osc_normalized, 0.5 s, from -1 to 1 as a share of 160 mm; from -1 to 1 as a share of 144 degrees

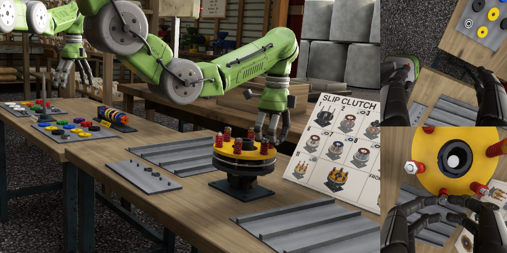R 532 -418 976, 0 0 -100, 100 0 0, 14, tips 18 -15 130, 18 15 131, -18 12 130, -18 -12 129. L 622 415 1036, 1 0 -100, 100 9 1, 126, tips 19 74 147, 18 -74 147, -18 -74 146, -18 74 147. Base. Camera -482 -799 1250, 83 52 -22, 54 -84 6

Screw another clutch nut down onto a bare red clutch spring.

[-0.080, 0.043, -0.001, 0.000, 0.000, -0.337, 1.00, 0.000, 0.004, 0.000, 0.000, 0.006, 0.007, 0.000, 0.005, 0.006, 0.000, -0.008, 0.000, 0.000, 0.000, 0.000, 0.000, 0.000, 0.000, -1.00, 0.000, 0.000, 0.000, 0.000, 0.000, 0.000, 0.000, 0.000, 0.000, 0.000, 0.000, 0.000, 0.000, 0.000, 0.000]
